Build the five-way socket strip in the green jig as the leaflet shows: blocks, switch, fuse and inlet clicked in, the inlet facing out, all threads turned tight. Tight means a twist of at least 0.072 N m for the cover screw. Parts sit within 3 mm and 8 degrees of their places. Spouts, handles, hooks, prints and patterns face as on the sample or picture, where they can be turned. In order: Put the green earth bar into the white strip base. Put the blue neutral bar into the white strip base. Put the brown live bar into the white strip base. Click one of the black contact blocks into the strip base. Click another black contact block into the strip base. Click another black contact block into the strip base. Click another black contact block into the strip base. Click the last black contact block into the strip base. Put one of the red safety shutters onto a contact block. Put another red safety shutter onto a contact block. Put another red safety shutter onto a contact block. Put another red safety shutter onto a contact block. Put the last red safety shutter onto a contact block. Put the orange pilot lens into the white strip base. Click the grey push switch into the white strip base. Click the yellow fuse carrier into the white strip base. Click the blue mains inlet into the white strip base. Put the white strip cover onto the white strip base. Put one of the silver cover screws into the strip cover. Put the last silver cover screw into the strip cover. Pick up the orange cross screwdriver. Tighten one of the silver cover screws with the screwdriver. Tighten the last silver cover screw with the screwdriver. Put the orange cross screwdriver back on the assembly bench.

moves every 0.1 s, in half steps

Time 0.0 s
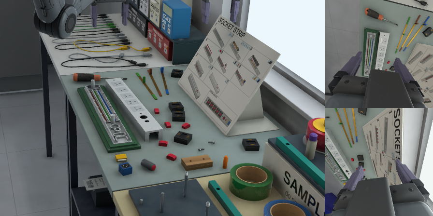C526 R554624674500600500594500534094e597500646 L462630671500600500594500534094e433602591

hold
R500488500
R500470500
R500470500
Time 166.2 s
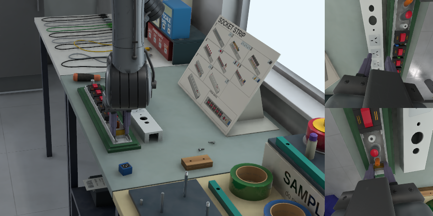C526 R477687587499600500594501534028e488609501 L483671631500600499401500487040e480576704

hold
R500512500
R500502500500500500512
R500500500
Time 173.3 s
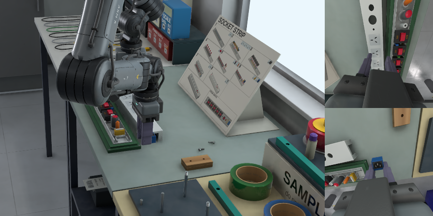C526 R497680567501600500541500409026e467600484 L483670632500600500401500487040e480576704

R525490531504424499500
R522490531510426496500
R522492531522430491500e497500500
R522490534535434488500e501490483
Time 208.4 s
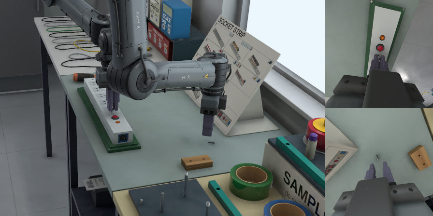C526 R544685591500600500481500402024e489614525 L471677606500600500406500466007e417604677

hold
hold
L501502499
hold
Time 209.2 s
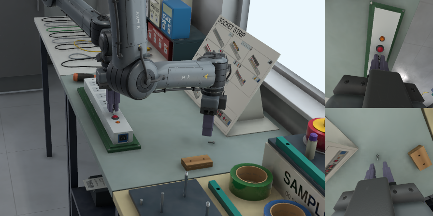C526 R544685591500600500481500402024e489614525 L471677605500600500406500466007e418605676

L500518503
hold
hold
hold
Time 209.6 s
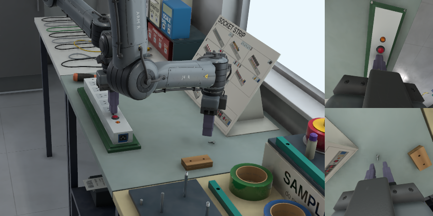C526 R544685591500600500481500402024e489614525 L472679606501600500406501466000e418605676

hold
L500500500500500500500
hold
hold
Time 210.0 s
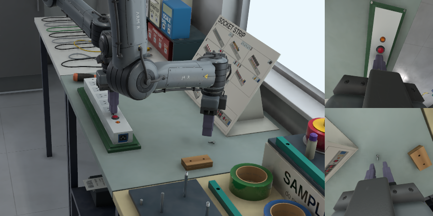C526 R544685591500600500481500402024e489614525 L471679606501600500406501466000e418605676

hold
hold
hold
L500484500500500500534
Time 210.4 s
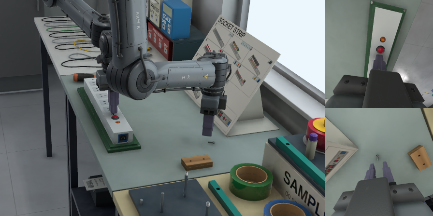C526 R544685591500600500481500402024e489614525 L472678606501600500406500466000e418605676

L500468500
L499476501
hold
hold
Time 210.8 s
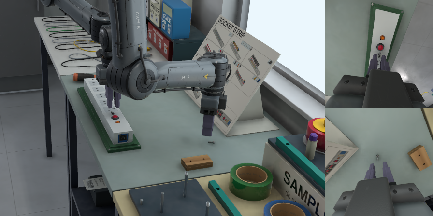C526 R544685591500600500481500402024e489614525 L471674606501600500406500466019e416604676

hold
hold
hold
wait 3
L494508511500496500490
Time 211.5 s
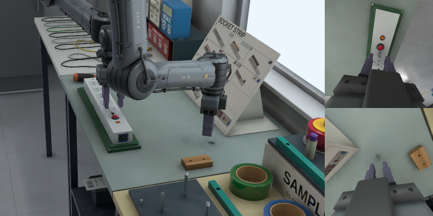C526 R544685591500600500481500402024e489614525 L471674606501600500406501465034e416604676

L489518521501494501500
L489526518
L495528507
L501520501
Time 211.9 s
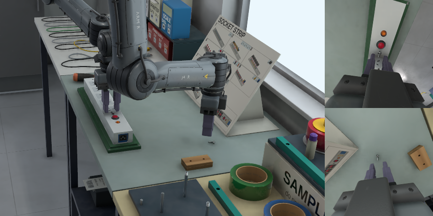C526 R544685591500600500481500402024e489614525 L470680609500600501407500463024e416603678

L500510500
L499504499
L500502500
hold
L500500500500500500476
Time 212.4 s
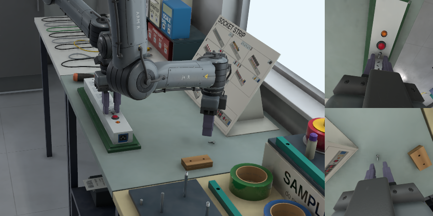C526 R544685591500600500481500402024e489614525 L470681609500600500407500463024e417603679

hold
hold
hold
hold
hold
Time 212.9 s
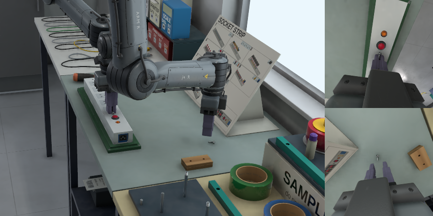C526 R544685591500600500481500402024e489614525 L470681609500600500407500463002e417603679

hold
hold
R481488503500480500500 L514474504497502497500
R461478508500460500500 L534452508491504490500
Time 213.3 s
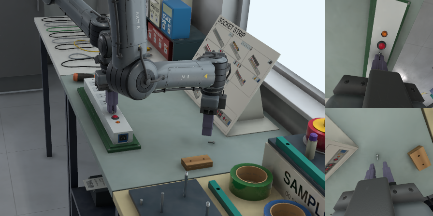C526 R542684591500600500487500401024e488614525 L471678609501600500407501464002e416603678

R457476509500444500500 L556462512478508472500
R463478509500430500500 L579480513466514455500e533456597
R470478511500426500500 L597486518461516447500
R467480508499426501500 L593488514459516445500
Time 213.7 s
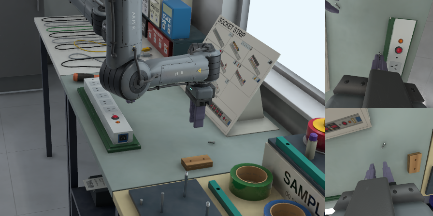C526 R534679593501600500536500407024e484614525 L487672612529593477407521470002e419595694

R463482503499426501500 L586488515464514444500
R468480507503428500500 L578488516469512447500
R472480511516432494500 L564492515478508463500
R475482514530436489500e537492406 L550494511487504479500
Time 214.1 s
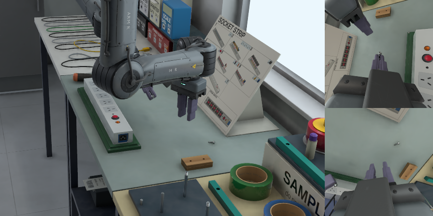C526 R527675595501600503576501435024e481614525 L502670615554572456416545471002e420590700

R475482511536438484500e563476363 L530496503494502490500
R474482513538440480500e577458354
R469480517538442477500e574446367 L499502501
R472478517539444471500e556442391
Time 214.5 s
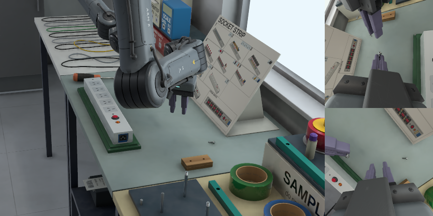C526 R520670598507594534599499484024e496606496 L507669616558566452418550470002e421590701

R476478516537444467500e533448414
R475478514538446461500e515456433
R475474517537450457500
R469476519532456455500
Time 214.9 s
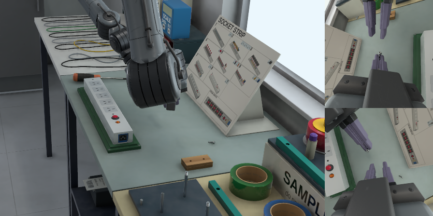C526 R514665601511578562593471521024e501597481 L507670616558566452418550470002e421590701

R458482534526468463500
R452494548516482475500
R473510551508492488500
R495524539503498497476
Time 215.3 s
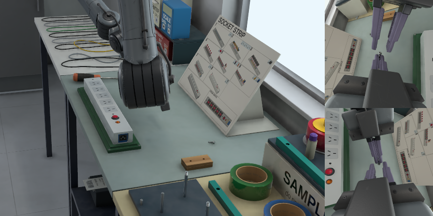C526 R505664611513566574581450530024e496600484 L507670616558566452418550470002e421590701

R506518522500500500500
hold
L500500500
hold
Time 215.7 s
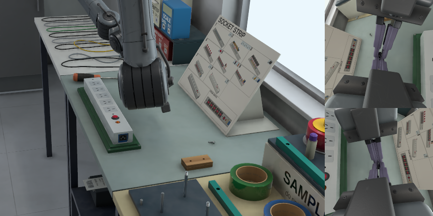C526 R506666613513566574581450530009e496602487 L507670616558566452418549470002e421590701

hold
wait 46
L500500500500500500512
hold
hold
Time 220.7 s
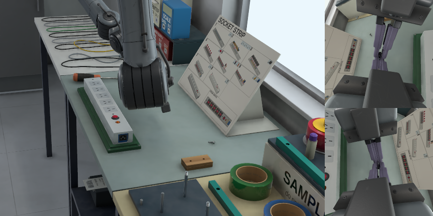C526 R506666613513566574581450530009e496602487 L507670616558566452418550470002e421590701

hold
hold
hold
hold
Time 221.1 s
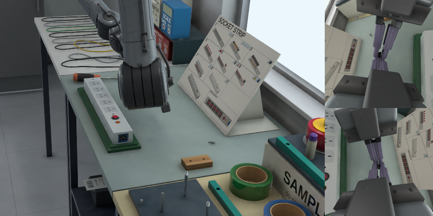C526 R506666613513566574581450530011e496602487 L507670616558566452418550470004e421590701

hold
hold
hold
hold
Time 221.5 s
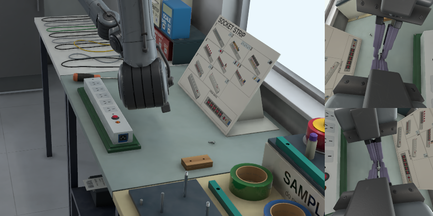C526 R506666613513566574581450530011e496602487 L507670616558566452418550470004e421590701

hold
hold
hold
hold
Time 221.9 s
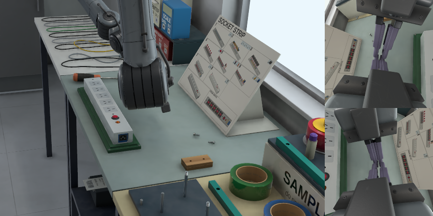C526 R506666613513566574581450530011e496602487 L507670616558566452418550470004e421590701

hold
hold
hold
hold
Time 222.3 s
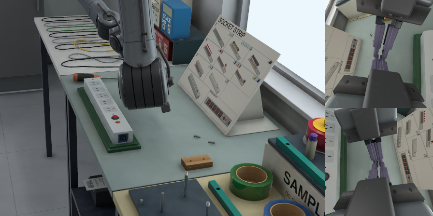C526 R506666613513566574581450530011e496602487 L507670616558566452418550470004e421590701

hold
hold
hold
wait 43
R496498496 L497498505
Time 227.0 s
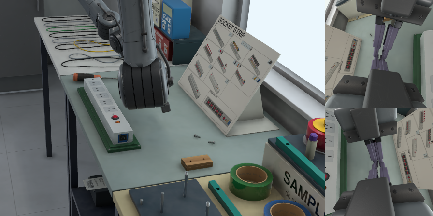C526 R506666613513566574581450530011e496602487 L507670616558566452419550470004e421590701

R478490482497500500500 L479488521
R455484470491500502500 L459482544505500506500
R433506463467506511500 L443496577523500525500
R422530457438510518500 L438514611541498544500
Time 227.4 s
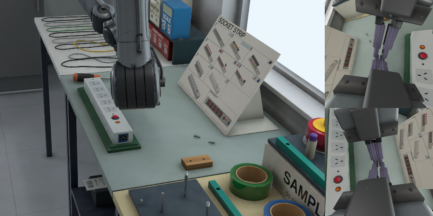C526 R497663614513571570584455530011e490603488 L498666617551572453414544474003e418585705

R418546447419510521500e471534563 L441522635554496551500
R531464544536498492500e515494490 L510482424475506484494
hold
hold
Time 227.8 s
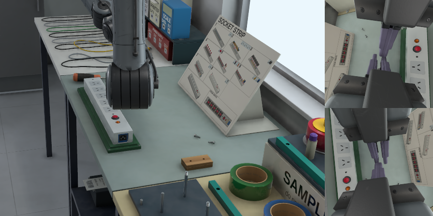C526 R496664613513575565585458531000e490604490 L497666618549574454413542474011e418584705

L498498504
R498498513
R500498494 L497498497
R504492486 L496494498
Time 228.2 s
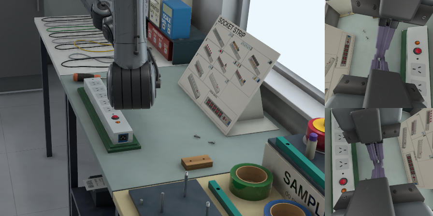C526 R496662615513572569585456530000e490604489 L497666618550573453413542474006e418584705

R501486486500500500524 L488486511500500500518
R494478481 L485476516
R493480480 L487478512
R498490489 L493490507
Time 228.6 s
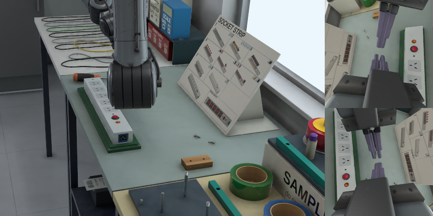C526 R496658611513572568585456530000e490601484 L494662621550573453413542474006e416579708

L499498501
hold
hold
hold
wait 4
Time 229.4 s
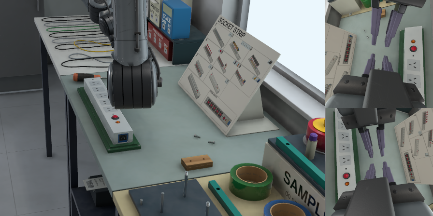C526 R496658610513572569585456530024e490601484 L494662621550573453413542474024e416579709

R512494484 L474488525504500504500
R530494471496498498500 L447480552512500511500
R557518474478488496500 L432494568529502530500
R578544479461478492500 L429512571545502548500
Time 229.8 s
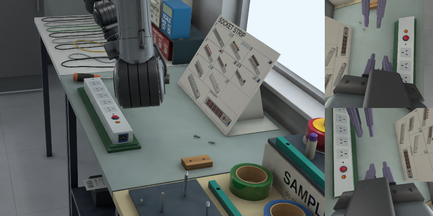C526 R502659606511576564583458536024e496599482 L483660630540583462408534479024e414570714

R580544485459476491500e575512548 L447514563544500544500
R560536487464478492500e561514553 L456512550535500533500e547516504
R549532489466480495500e542518559 L456510541529500530500e562526501
R552534489466478498500e533522573 L462508542528500529500e566536493
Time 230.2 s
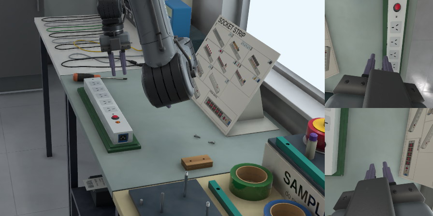C526 R517668603508591542572466560024e509602493 L472662641514598487402512486024e423572716

R560540487462474499500e544520595 L468508539523500523500e550534487
R567544486455470500500e553516614 L471508534517500517500
R572546487456468502500e555506619 L480506523511500512500
R572548487459470505500 L492504509
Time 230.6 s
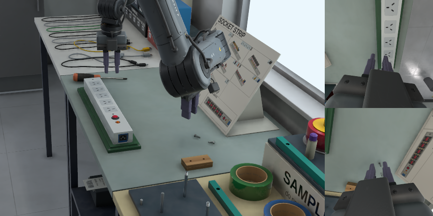C526 R530676601503598517559484579024e519605516 L467663648502600499401501486024e431577714

R555544486471480504500
R527536495487492503500
R509526495496498501500
hold
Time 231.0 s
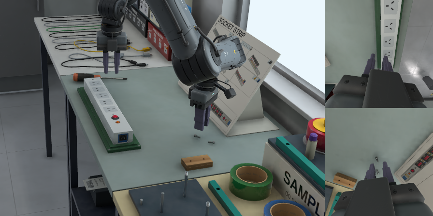C526 R539685599500600500549500587024e525603526 L466664648500600500401500486024e431577714

hold
hold
hold
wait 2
R500516494500488500500
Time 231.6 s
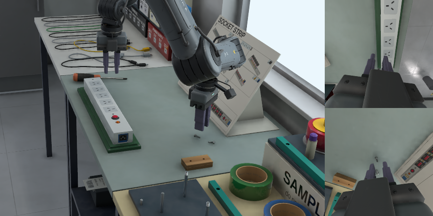C526 R540685599500600500549500587024e525603526 L466664648500600500401500486024e431577714

R502532487500478500500
R503536489500484500500 L500500500
R502534496
R499522501
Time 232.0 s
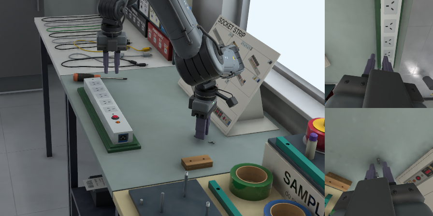C526 R540692597500600500539500592024e526602525 L466664648500600500401500486024e431577714

R499510501
R500504500
hold
hold
R500500500500500500476
